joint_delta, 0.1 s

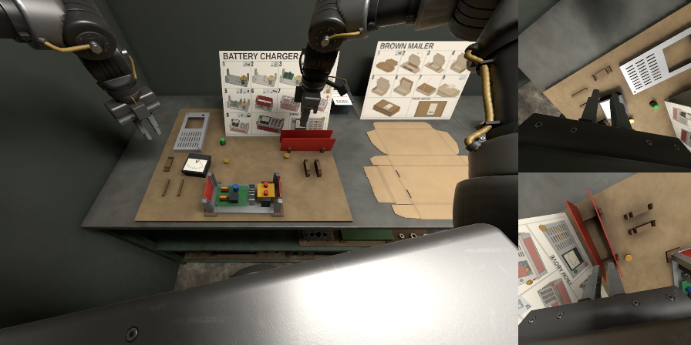R joints 119 25 -127 92 -65 25 -97, 577 -257 146, 1 0 -100, -94 34 -1, 13. L joints 121 20 -128 87 -65 30 10, 589 230 166, 0 0 -100, 59 -81 0, 21. Torso joints 718. Base. Head -11 55. Camera 121 -14 543, 56 -11 -82, -19 -98 0

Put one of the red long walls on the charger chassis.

R470518492443489493345503 L499500500500501499500500 T501 B500500500
